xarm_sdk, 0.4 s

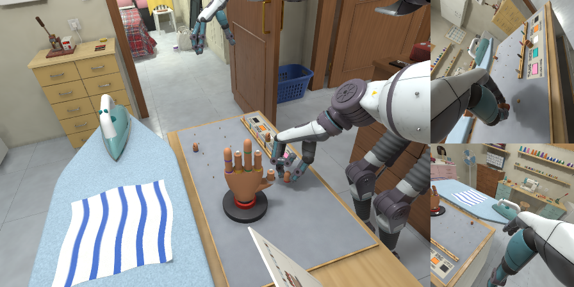R 662 -364 267, -6 25 -97, 97 24 0, 119, tips 21 -14 152, 30 130 154, 6 130 154. L 608 175 56, 29 25 -93, -71 71 -3, 3, tips 21 -40 153, 24 -72 155, 9 -53 89. Camera 872 660 573, -13 -79 -60, -97 22 -10
right.set_servo_cartesian([662.3, -364.0, 266.6, -179.9, -15.1, 103.7])
right.set_gripper_position(850)
right.move_thumb(21.4, -13.5, 151.9)
right.move_index(29.9, 129.6, 153.6)
right.move_middle(5.8, 130.2, 154.5)
left.set_servo_cartesian([607.8, 175.3, 55.5, -178.1, 22.1, -134.3])
left.set_gripper_position(20)
left.move_thumb(21.2, -39.7, 152.8)
left.move_index(24.5, -72.3, 154.8)
left.move_middle(8.9, -53.5, 89.1)

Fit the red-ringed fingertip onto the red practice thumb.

right.set_servo_cartesian([661.9, -364.0, 267.1, -179.9, -15.0, 103.8])
right.move_thumb(21.3, -13.4, 152.0)
right.move_index(30.0, 129.5, 153.6)
right.move_middle(5.7, 130.2, 154.5)
left.set_servo_cartesian([635.3, 194.6, 142.1, -178.0, 21.8, -144.7])
left.set_gripper_position(0)
left.move_thumb(24.1, -62.0, 145.5)
left.move_index(28.5, -49.3, 145.8)
left.move_middle(8.9, -53.8, 82.7)
